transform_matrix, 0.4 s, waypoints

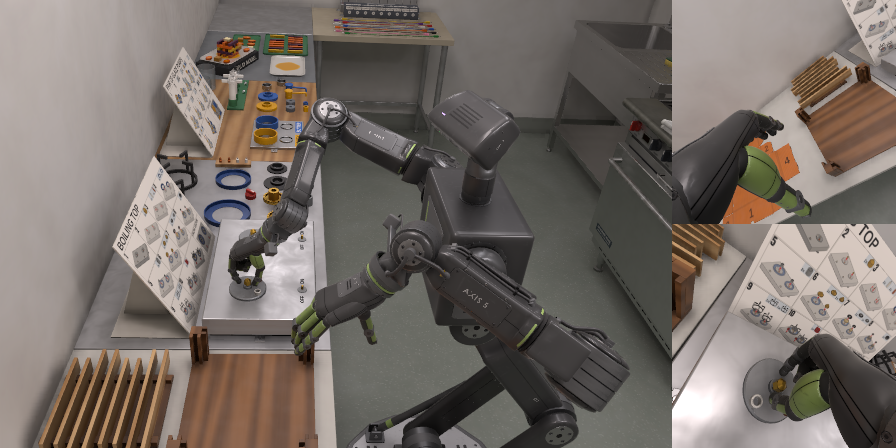R 514 -98 92, -1 -1 -100, 98 -22 -1, 14, tips 15 26 125, 15 67 125, 6 43 74, -10 40 66, -22 39 60. L 333 375 353, 0 0 -100, -100 0 0, 96, tips 15 12 123, 21 -106 124, 4 -106 125, -13 -107 122, -28 -104 102. Base. Camera 409 1112 1060, -7 -83 -55, -100 5 5
right matrix: 0.216 0.976 -0.011 0.514 0.976 -0.216 -0.007 -0.098 -0.010 -0.009 -1.000 0.092; gripper: 0.014; thumb: 0.015 0.026 0.125; index: 0.015 0.067 0.125; middle: 0.006 0.043 0.074; ring: -0.010 0.040 0.066; little: -0.022 0.039 0.060
left matrix: 0.000 -1.000 -0.002 0.333 -1.000 0.000 -0.003 0.375 0.003 0.002 -1.000 0.353; gripper: 0.096; thumb: 0.015 0.012 0.123; index: 0.021 -0.106 0.124; middle: 0.004 -0.106 0.125; ring: -0.013 -0.107 0.122; little: -0.028 -0.104 0.102
base: 0.000 0.000 0.000

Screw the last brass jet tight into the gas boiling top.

right matrix: -0.480 0.877 -0.006 0.514 0.878 0.480 -0.005 -0.097 -0.001 -0.008 -1.000 0.091; gripper: 0.005; thumb: 0.015 0.032 0.125; index: 0.015 0.062 0.125; middle: 0.007 0.043 0.073; little: -0.022 0.039 0.059
left matrix: 0.000 -1.000 -0.001 0.333 -1.000 0.000 -0.001 0.374 0.001 0.001 -1.000 0.353
